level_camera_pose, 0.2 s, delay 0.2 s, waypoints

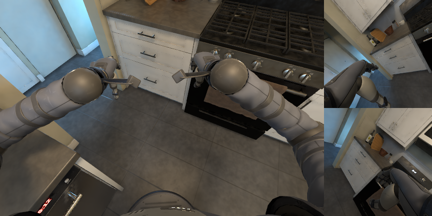R 119 369 405, -1 94 34, -5 -34 94, 52, tips 15 13 124, 21 80 125, 4 80 125, -13 81 122, -27 82 109. L -160 375 388, -3 94 35, 5 35 -93, 96, tips 16 12 123, 21 -101 126, 4 -106 125, -13 -107 122, -28 -105 102. Base. Camera 1437, 0 81 58, 100 0 0
R530592351499594534495466594052t500500500i500500500m500500500r500500500l500500500 L460594347497594535505535407096t500500500i500500500m500500500r500500500l500500500 B500500500

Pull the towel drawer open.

R530592352499594534495466594052t500499500i500500501m500501500 Li500495498m500500501l499499500 B629497474
